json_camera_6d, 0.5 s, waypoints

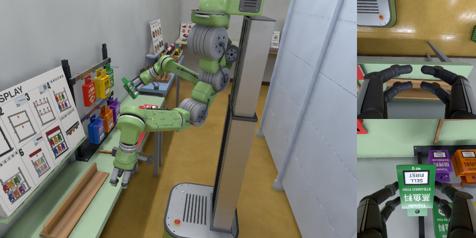R -267 -180 1311, -82 44 36, -13 47 -87, 65, tips 19 -40 146, 18 41 146, -18 41 146, -18 -40 146. L -197 220 818, -22 85 47, -14 45 -88, 15, tips 18 15 130, 18 -15 131, -18 -15 131, -18 16 131. Base. Camera 698, 6 -88 -47
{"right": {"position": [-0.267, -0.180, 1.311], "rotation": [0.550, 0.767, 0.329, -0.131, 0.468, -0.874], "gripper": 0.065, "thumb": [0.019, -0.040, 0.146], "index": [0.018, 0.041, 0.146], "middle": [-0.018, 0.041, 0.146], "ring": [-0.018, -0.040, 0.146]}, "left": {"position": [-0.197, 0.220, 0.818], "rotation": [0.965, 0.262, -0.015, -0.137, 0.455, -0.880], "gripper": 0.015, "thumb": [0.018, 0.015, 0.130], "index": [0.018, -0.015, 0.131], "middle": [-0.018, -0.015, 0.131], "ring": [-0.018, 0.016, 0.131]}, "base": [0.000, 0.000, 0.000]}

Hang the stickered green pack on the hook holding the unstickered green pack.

{"right": {"position": [-0.264, -0.219, 1.212], "rotation": [-0.001, 0.885, 0.466, -0.137, 0.461, -0.876], "gripper": 0.050, "thumb": [0.019, -0.026, 0.144], "index": [0.018, 0.021, 0.143], "middle": [-0.018, 0.021, 0.143], "ring": [-0.018, -0.019, 0.143]}, "left": {"position": [-0.197, 0.220, 0.818], "rotation": [0.965, 0.262, -0.015, -0.137, 0.455, -0.880], "gripper": 0.014, "thumb": [0.018, 0.015, 0.130], "index": [0.018, -0.015, 0.131], "middle": [-0.018, -0.015, 0.131], "ring": [-0.018, 0.016, 0.131]}, "base": [0.000, 0.000, 0.000]}
